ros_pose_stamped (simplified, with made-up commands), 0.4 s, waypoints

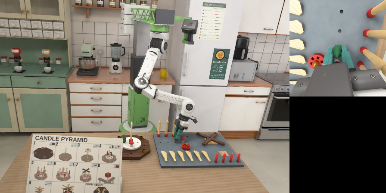R 757 14 67, 1 -26 -97, -100 -5 0, 22. Base. Camera 1909 -623 834, -88 30 -36, 30 95 6
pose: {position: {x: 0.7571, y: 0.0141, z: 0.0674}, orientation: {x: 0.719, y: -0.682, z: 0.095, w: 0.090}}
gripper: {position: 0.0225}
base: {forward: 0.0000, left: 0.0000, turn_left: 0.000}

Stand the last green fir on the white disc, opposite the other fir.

pose: {position: {x: 0.7603, y: -0.0451, z: 0.1185}, orientation: {x: 0.721, y: -0.681, z: 0.094, w: 0.088}}
gripper: {position: 0.0000}
